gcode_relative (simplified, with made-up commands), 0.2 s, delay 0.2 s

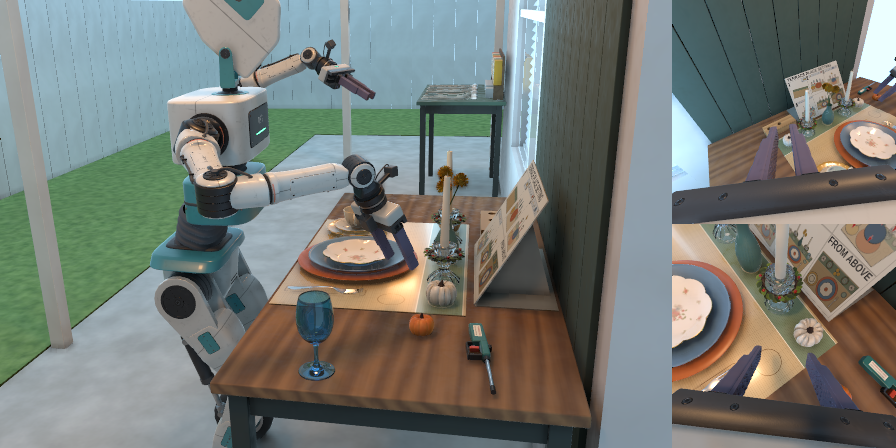R 543 -298 120, 34 33 -88, 69 -72 -1, 75. L 405 411 411, 79 -44 -43, -49 -87 0, 20. Base. Camera 611 -1765 679, -14 94 -31, 99 14 -3

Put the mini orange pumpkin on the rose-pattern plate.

T1 G91 G1 X10.0 Y-45.6 Z-12.4 A-0.2 B0.4 C-0.7 S75.1
